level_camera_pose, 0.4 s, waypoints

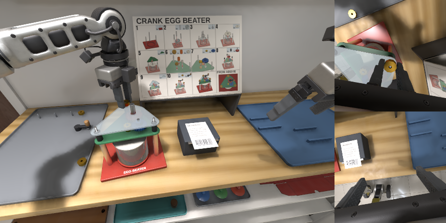R 293 193 255, -7 94 33, 98 0 20, 110. L -133 244 375, 0 100 0, 41 0 91, 26. Base. Camera 420, 0 60 80, 100 0 0
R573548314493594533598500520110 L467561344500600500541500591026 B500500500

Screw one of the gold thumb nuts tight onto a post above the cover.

L467561344500600500595500530000
